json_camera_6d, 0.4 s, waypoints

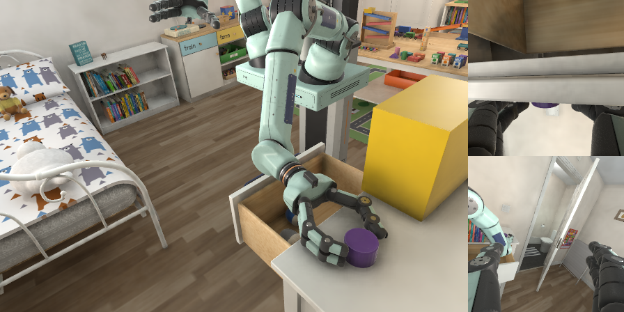R -143 -404 897, -1 63 -78, -98 -14 -10, 152, tips 0 -92 177, 15 90 178, -15 90 178. L 219 150 548, 45 55 -71, 89 -32 31, 67, tips 0 46 177, 15 -44 178, -15 -44 178. Camera 681, -12 -82 -56
{"right": {"position": [-0.143, -0.404, 0.897], "rotation": [0.174, -0.767, -0.617, -0.985, -0.143, -0.100], "gripper": 0.152, "thumb": [0.000, -0.092, 0.177], "index": [0.015, 0.090, 0.178], "middle": [-0.015, 0.090, 0.178]}, "left": {"position": [0.219, 0.150, 0.548], "rotation": [0.055, 0.770, 0.636, 0.893, -0.322, 0.313], "gripper": 0.067, "thumb": [0.000, 0.046, 0.177], "index": [0.015, -0.044, 0.178], "middle": [-0.015, -0.044, 0.178]}}

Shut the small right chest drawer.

{"right": {"position": [-0.143, -0.404, 0.897], "rotation": [0.174, -0.767, -0.617, -0.985, -0.143, -0.100], "gripper": 0.152, "thumb": [0.000, -0.092, 0.177], "index": [0.015, 0.090, 0.178], "middle": [-0.015, 0.090, 0.178]}, "left": {"position": [0.207, 0.130, 0.565], "rotation": [0.049, 0.768, 0.639, 0.892, -0.322, 0.318], "gripper": 0.074, "thumb": [0.000, 0.049, 0.177], "index": [0.015, -0.048, 0.178], "middle": [-0.015, -0.048, 0.178]}}
